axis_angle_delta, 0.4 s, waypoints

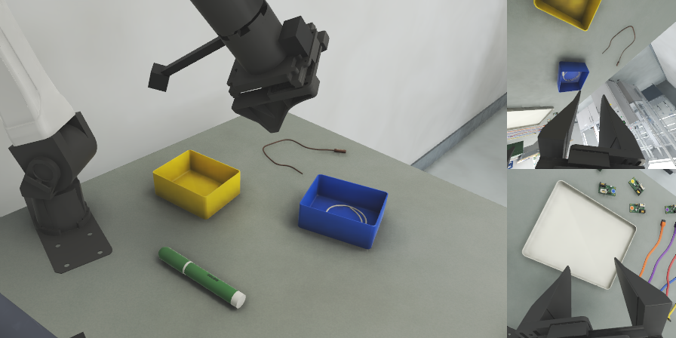R 333 -301 108, 44 10 -89, 69 -67 27, 75. L 308 169 149, 60 -8 -80, 68 59 44, 36. Camera 3 -224 394, 48 68 -55, 83 -56 2

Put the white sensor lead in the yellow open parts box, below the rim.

left position: 3.3 -4.9 -1.5; rotation: -0.44 0.07 0.90 31.3; gripper: 2.5
